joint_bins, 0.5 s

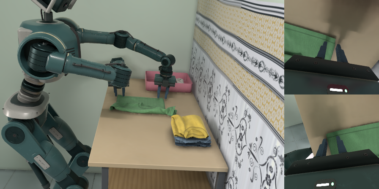R joints 75 -7 -97 87 -113 63 12, 349 205 29, 9 37 -93, 100 -7 6, 30. L joints 85 21 -102 56 92 -82 -57, 583 189 30, -6 9 -99, 100 -4 -6, 30. Torso joints 342. Base. Camera 340 -1358 646, 8 93 -37, 100 -6 6

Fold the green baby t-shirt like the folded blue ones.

123 125 124 122 124 124 127 71 122 126 128 123 126 132 126 70 128 128 128 128
